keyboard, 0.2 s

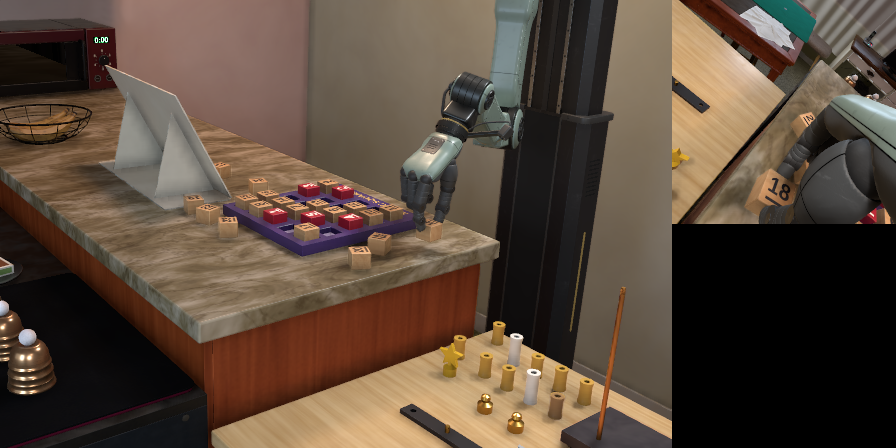R 199 522 1517, 0 100 0, -73 0 -68, 18, tips 20 29 149, 20 80 150, 8 52 80, -13 49 71. Base. Camera 585, 1 33 94, 100 -4 0

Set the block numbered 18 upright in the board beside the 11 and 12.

> x15 middle 0 1 -2 ring 0 1 -1
